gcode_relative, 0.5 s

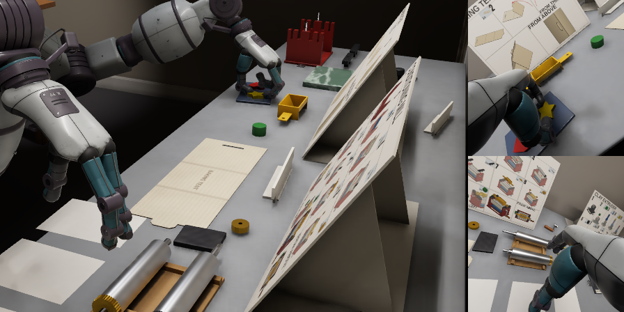R 653 97 915, 0 0 -100, 100 0 0, 119, tips 21 -14 152, 30 130 154, 6 130 155. L 335 868 806, 0 0 -100, -97 -22 0, 17, tips 24 -31 133, 26 -83 135, 8 -54 93. Camera 1214 -277 1299, -58 70 -42, 76 65 4

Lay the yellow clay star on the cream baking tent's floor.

T1 G91 G1 X0.0 Y-0.1 Z0.0
T2 G91 G1 X0.2 Y0.0 Z0.0 A0.0 B0.0 C0.0 S9.1
T2 M100 (thumb) 0.1 -2.5 0.2
T2 M100 (index) 0.1 3.7 0.5
